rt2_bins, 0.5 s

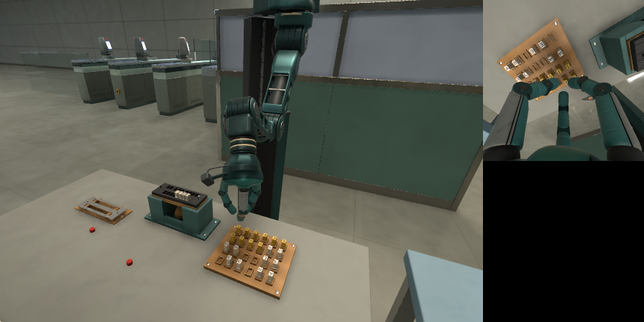R 485 -332 117, -3 -3 -100, -97 24 2, 18, tips 0 -17 152, 15 9 153, -15 9 153. Base. Camera 938 -493 486, -85 30 -43, 33 94 2

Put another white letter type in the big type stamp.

0 181 181 102 125 132 128 224 128 128 128 128 128 128 128 128 128 128 128 128
